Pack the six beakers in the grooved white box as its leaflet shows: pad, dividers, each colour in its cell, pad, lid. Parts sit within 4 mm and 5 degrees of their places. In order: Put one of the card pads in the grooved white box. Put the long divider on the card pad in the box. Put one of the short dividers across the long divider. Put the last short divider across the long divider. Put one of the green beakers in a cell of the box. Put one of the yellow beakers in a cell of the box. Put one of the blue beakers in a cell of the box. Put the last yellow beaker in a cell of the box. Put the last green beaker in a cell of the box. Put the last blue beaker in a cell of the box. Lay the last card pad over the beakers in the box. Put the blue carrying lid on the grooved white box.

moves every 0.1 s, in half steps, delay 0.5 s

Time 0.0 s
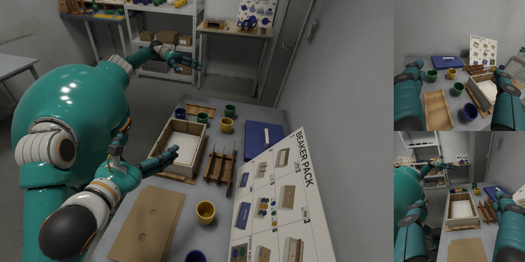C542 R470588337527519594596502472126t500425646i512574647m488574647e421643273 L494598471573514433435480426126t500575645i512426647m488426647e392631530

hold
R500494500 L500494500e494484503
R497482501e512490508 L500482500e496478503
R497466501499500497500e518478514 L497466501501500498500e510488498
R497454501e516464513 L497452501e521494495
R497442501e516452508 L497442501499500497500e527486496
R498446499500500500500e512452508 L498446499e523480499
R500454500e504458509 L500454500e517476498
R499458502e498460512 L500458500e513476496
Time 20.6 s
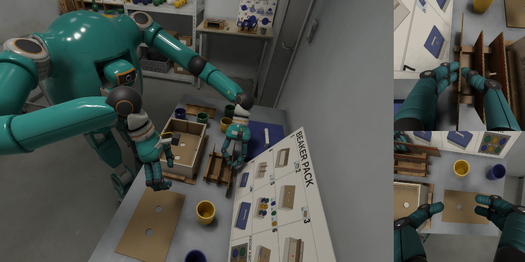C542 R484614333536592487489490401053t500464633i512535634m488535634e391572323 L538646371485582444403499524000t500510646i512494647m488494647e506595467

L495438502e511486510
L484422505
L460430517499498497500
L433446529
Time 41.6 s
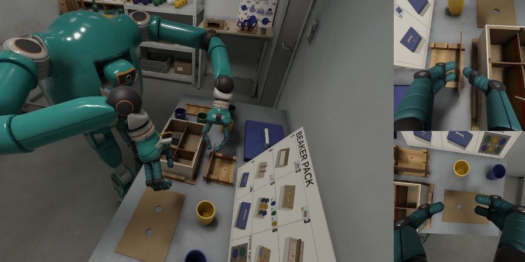C542 R484613333536592487489490401053t500464633i512535634m488535634e391572323 L520638382486582444403501525012t500515646i512486647m488486647e518575487

hold
Lt500501500
hold
Lt500495500i500505500m500505500
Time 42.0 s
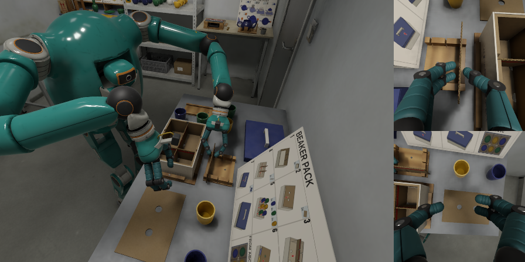C542 R484613333536592487489490401053t500464633i512535634m488535634e391572323 L520645382486582444403501525012t500515646i512486647m488486647e517579487

Li500506500
Lt500494500i500506500m500506500
Lt500494500i500506500m500506500
Lt500495500i500505500m500506500
Lt500496498i500504498m500503498
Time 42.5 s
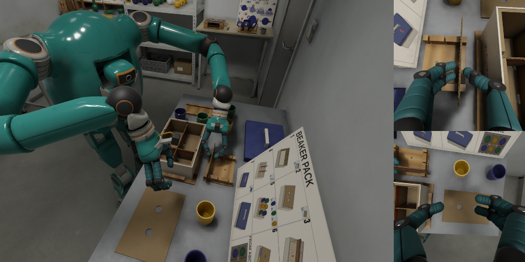C542 R484613333536592487489490401053t500464633i512535634m488535634e391572323 L520646382486582444403501525011t500515646i512486647m488487647e517580487

L500498500t500492495i500506496m500505496
L500482500t500489493i500508495m500507495
L498458499t500490495m500507497
L490434502i500508497e509456509
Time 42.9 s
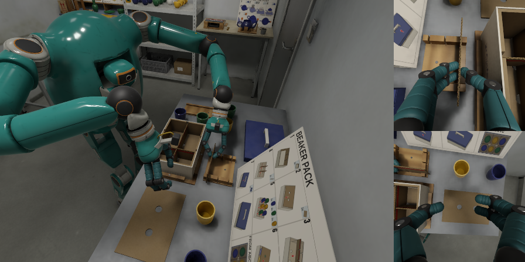C542 R484613333536592487489490401053t500464633i512535634m488535634e391572323 L520646382486582444403501525000t500509647i512492648m488492648e517580487

L478424507m500508497e509446514
L469434511504496502500
L463452515505488503500
L464470513508478502500
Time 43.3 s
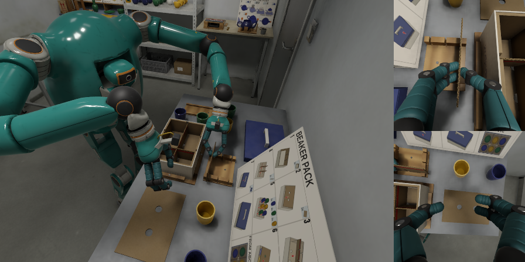C542 R484614333536592487489490401053t500464633i512535634m488535634e391572323 L520642382487582444403501525000t500508645i512493646m488493646e517577487

L469476509510470503500
L472480506512466502500
L473480509512466502500
L473480509511466501500
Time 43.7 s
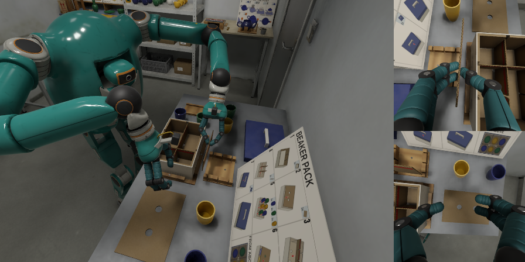C542 R484613333536592487489490401053t500464633i512535634m488535634e391572323 L514628384488583445402500521000t500508645i512493646m488493646e519566490

L473482509509464500500
L472484510509464500500
L472484510507464499500
L472486510505464498500
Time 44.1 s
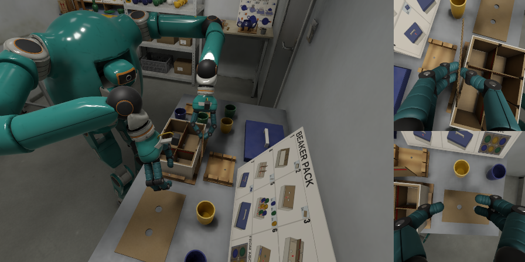C542 R484614333536592487489490401053t500464633i512535634m488535634e391572323 L508623386500587451400498497000t500508645i512493646m488493646e518558488

L471488512505462498500e491476470
L470488514505462498500
L470490514504464497500
L470494514503464495500
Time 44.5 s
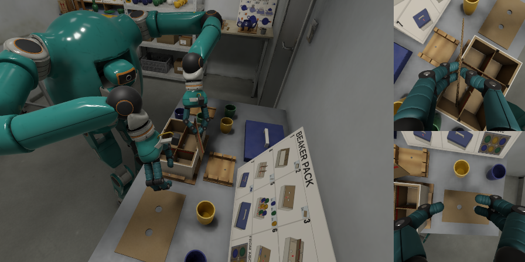C542 R484613333536592487489490401053t500464633i512535634m488535634e391572323 L502620389513590458405500470000t500508645i512493646m488493646e517553484

L472496515501464494500
L473500518501464494500
L472504519501462494500
L474508520499462493500
